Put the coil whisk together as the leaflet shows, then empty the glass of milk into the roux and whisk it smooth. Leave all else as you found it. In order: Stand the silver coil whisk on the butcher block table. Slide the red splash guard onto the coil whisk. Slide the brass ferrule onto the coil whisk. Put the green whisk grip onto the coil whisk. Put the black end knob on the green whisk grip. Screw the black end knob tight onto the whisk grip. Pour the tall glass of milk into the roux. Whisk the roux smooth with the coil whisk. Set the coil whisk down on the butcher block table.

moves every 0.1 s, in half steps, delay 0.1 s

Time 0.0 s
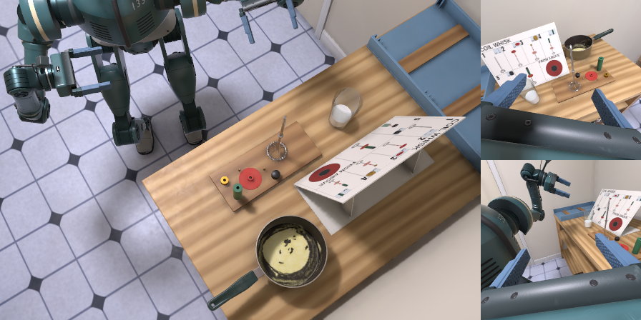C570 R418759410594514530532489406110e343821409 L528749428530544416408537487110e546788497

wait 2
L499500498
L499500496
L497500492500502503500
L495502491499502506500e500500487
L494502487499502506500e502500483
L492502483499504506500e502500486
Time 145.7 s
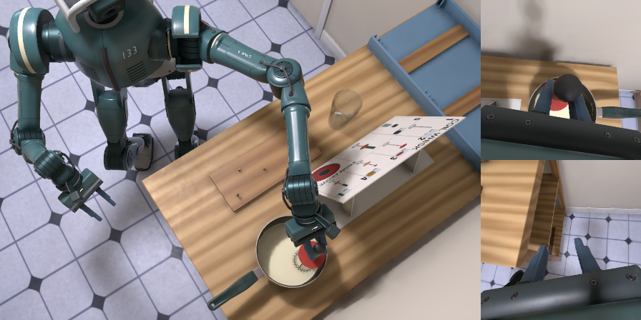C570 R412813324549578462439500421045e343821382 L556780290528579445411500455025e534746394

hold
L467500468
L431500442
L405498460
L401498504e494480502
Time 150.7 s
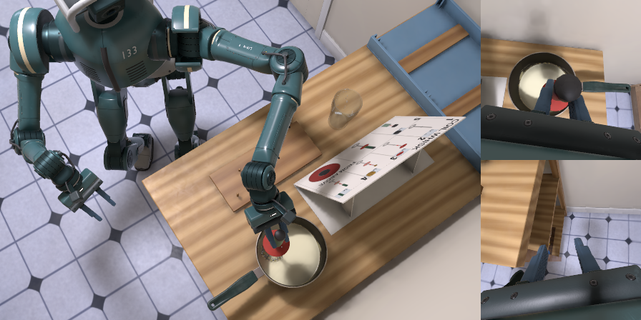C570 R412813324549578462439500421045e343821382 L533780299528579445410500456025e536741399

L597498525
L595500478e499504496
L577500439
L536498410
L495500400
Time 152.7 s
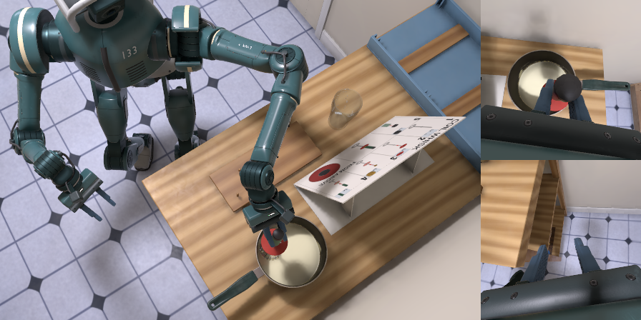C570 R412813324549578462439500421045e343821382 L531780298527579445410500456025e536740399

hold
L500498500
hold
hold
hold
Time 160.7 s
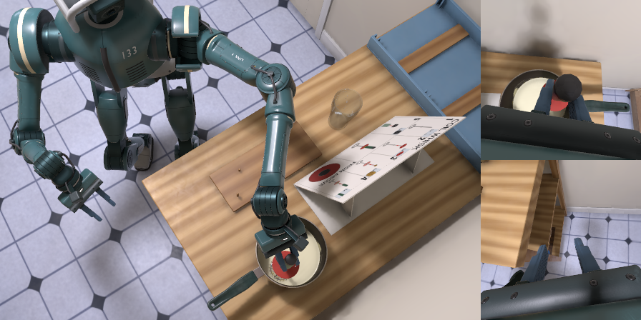C570 R412813324549578462439500421045e343821382 L536780284528579445410500456025e528742387

L494498599
L536496594
L575498566
L596500528
L595500478e498502494
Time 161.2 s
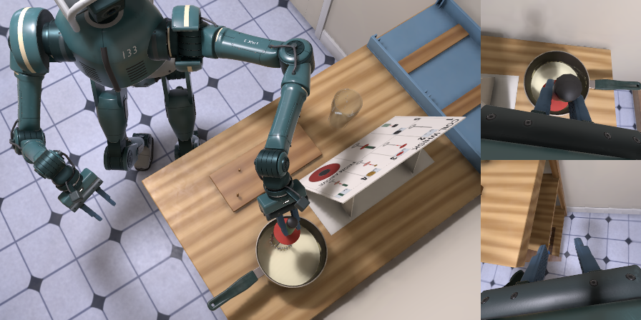C570 R412813324549578462439500421045e343821382 L543780305527579445410500456025e542744407

L577498439
L536498410
L493500401
L446500415
L415500445
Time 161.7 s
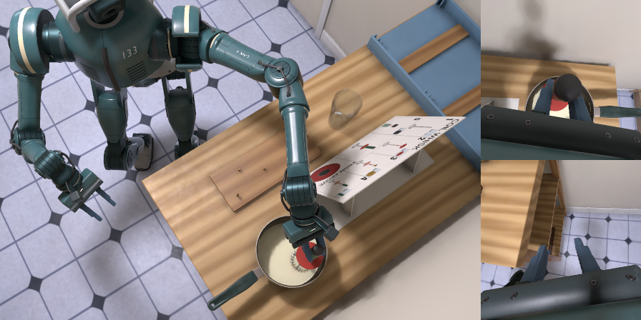C570 R412813324549578462439500421045e343821382 L554780286527579445410500455025e533744393

L401498491
L408500535
L439500574e539478559
L476500598e556496578
L523498597e563524583
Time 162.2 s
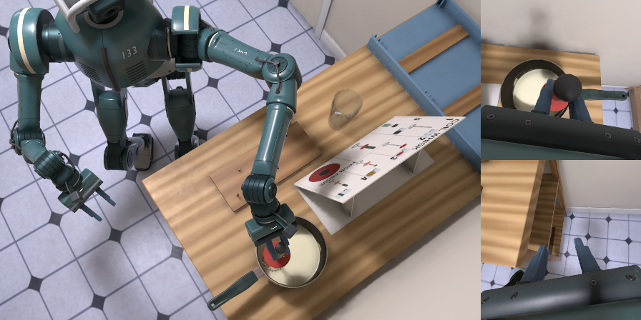C570 R412813324549578462439500421045e343821382 L532780292527579445410500456025e532740393

L562496578
L591496538
L600498497
L583500450
L554500417
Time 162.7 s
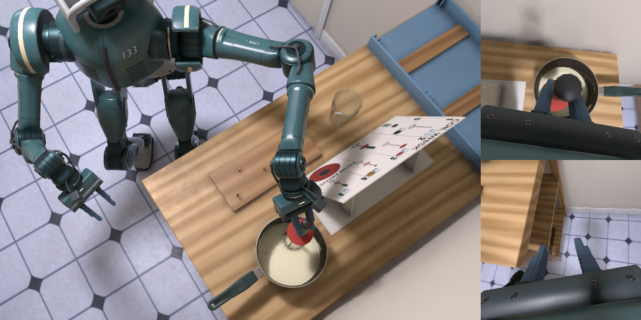C570 R412813324549578462439500421045e343821382 L551780303526579445410499456025e542746408

L505498404
L462498407
L423500436
L404500472e470480475
L405498522
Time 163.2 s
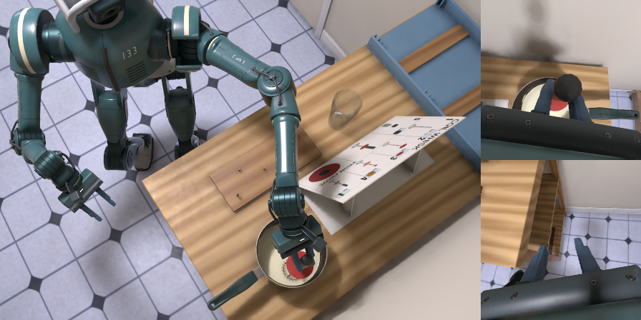C570 R412813324549578462439500421045e343821382 L545780282528579445411500455025e529744387

L423498564
L465498591
L505498600
L551498584
L583498557
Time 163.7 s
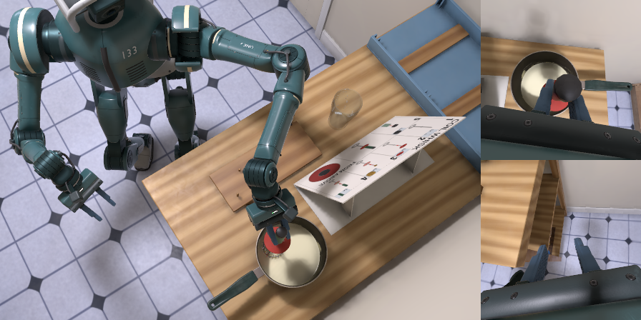C570 R412813324549578462439500421045e343821382 L534780301527579445410500456025e538741401

L597498510
L592498465e489496480
L561498426
L525498403
L476500405
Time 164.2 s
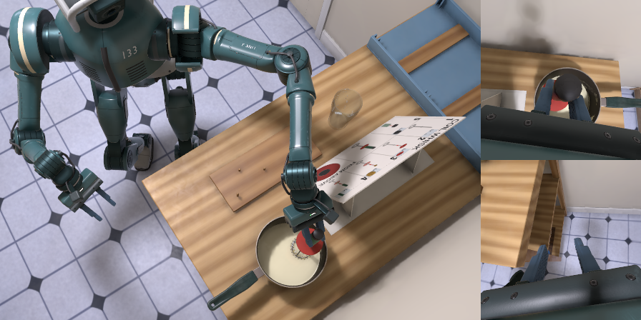C570 R412813324549578462439500421045e343821382 L556780295526579445410499456025e539744402

L435500421
L408500461
L398500504
L419498552
L449498584
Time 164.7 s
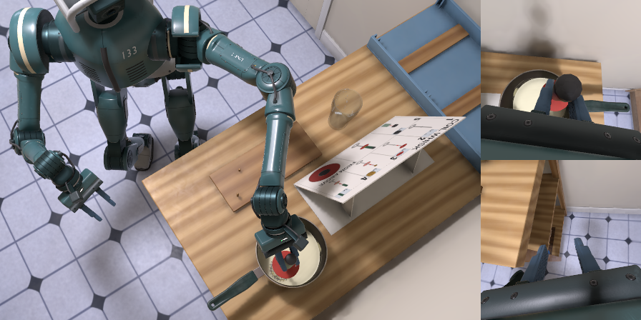C570 R412813324549578462439500421045e343821382 L535780286528579445410500455025e530740391

L493500597
L536498594
L575496566
L597496525
L595498478
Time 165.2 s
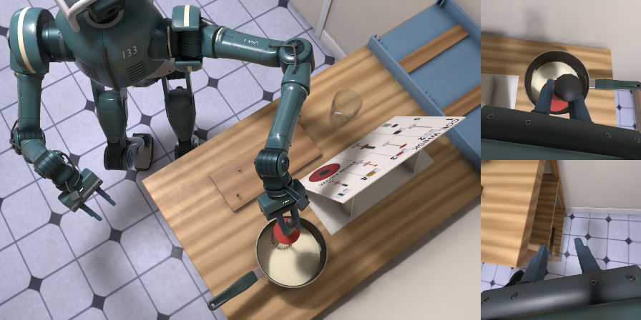C570 R412813324549578462439500421045e343821382 L542780305527579445410500456025e542744407

L577500439
L536500410
L495500400
L447500417
L415500445
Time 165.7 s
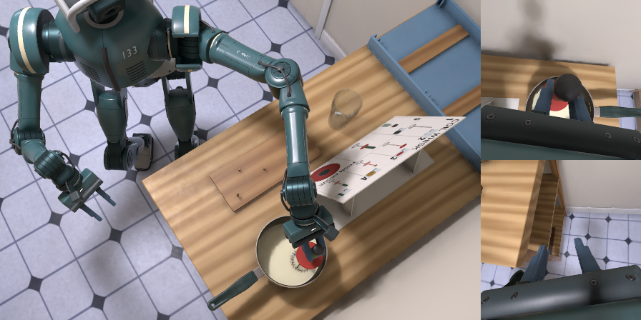C570 R412813324549578462439500421045e343821382 L554780286527579445410500455025e533744393

L401500491
L408498535
L439500574e539478559
L471498589
L490498564
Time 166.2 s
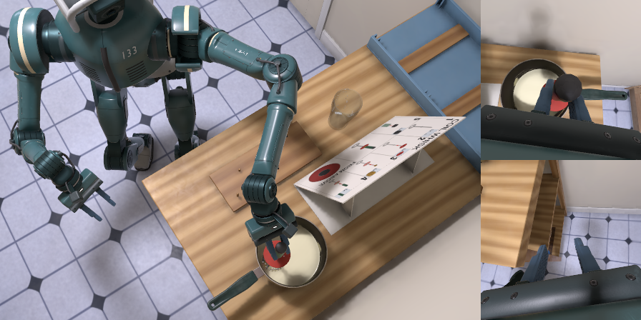C570 R412813324549578462439500421045e343821382 L532780295527579445410500456025e535740397

hold
hold
hold
hold
hold
